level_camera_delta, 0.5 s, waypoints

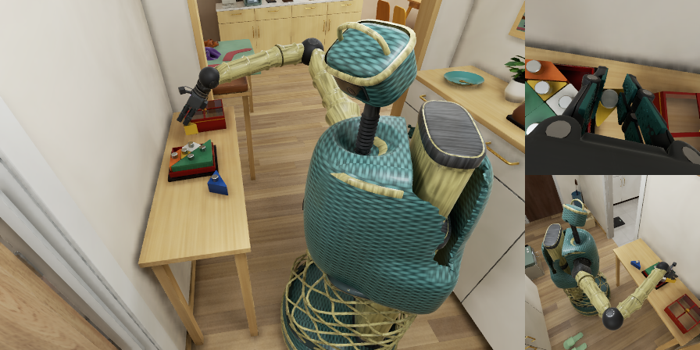R -385 603 1128, -64 77 2, 2 -1 100, 26. Base. Camera 775, -3 65 76, 100 5 0

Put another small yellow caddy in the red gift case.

R547507471500432500491 B500500500
